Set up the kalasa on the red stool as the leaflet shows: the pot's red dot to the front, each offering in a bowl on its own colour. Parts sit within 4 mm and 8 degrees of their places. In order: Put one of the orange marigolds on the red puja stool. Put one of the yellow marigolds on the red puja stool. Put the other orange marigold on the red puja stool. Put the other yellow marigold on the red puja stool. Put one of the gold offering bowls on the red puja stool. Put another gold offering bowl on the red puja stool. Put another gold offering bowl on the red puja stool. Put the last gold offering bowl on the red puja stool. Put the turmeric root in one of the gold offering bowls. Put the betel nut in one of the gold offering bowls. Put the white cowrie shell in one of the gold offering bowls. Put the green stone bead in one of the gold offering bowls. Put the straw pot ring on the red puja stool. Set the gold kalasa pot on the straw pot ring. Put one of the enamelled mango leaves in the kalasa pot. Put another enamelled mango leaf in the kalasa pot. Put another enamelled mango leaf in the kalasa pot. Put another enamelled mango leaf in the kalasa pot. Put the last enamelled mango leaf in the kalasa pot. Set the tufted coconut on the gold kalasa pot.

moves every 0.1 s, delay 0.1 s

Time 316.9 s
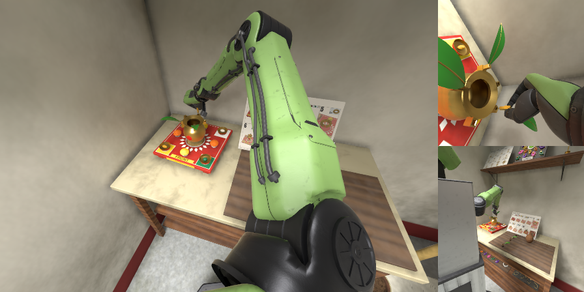C545 R473611425519580557407496536000t516537624i516556625m507545563r490543556e520525345 E450545

R500505500500501500500
R500504500500501500500
R499502500
hold
R499500499
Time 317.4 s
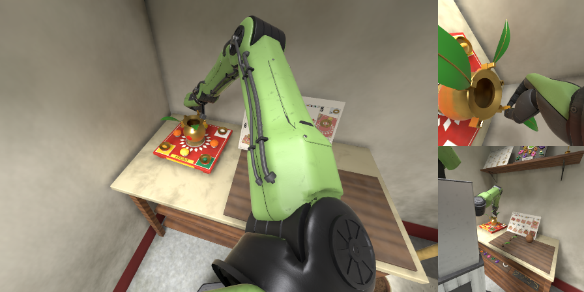C545 R473614425520580556407497538000t516537624i516556625m507545563r490543556e517526345 E450545

hold
hold
hold
R500502500
R499504500500501500500
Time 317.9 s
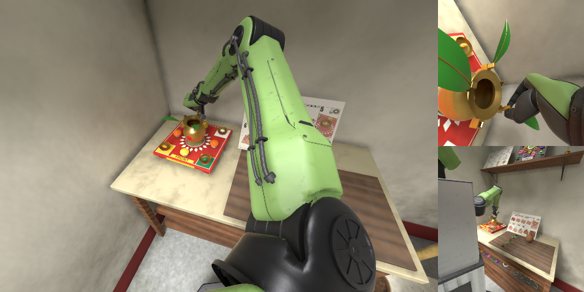C545 R473614425520580556407497538000t516537624i516556625m507545563r490543556e517526345 E450545

R499505500
R499505500500501500500
hold
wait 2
Rt501504499i501496499
Rt500499500i500499500
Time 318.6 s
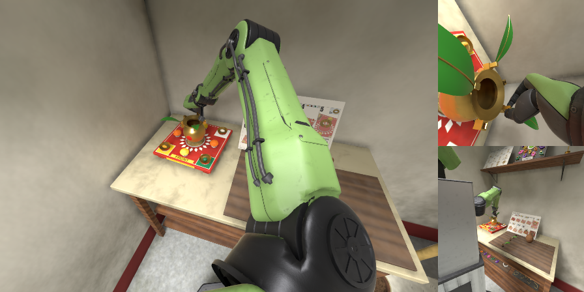C545 R473616425521580556408497539000t515537624i516556625m507545563r490543556e515527345 E450545

Rt500498500i500501500
Rt500497500i499503500
R501500500t500497500i499504500
R501500500t500497500i499504500
Ri500503500m500500503r500499504
